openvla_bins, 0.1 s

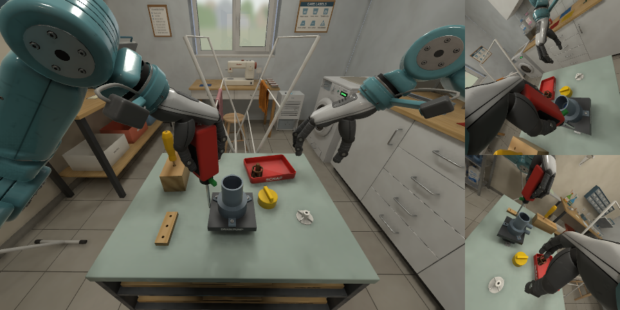R 199 -5 385, 0 82 57, -91 -24 35, 66, tips 15 7 125, 24 88 126, 7 87 125. L -53 6 317, 4 80 61, -71 45 -55, 36, tips 14 -19 124, 23 -70 126, 7 -71 125. Base. Head 0 35. Camera 1283, 0 -82 -57

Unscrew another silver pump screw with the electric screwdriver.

128 128 128 128 128 128 175 128 128 128 128 128 128 128 128 128 137 131 124 128 128 128 57 128 128 128 128 128 128 128 128 128 128 128 128 128 128
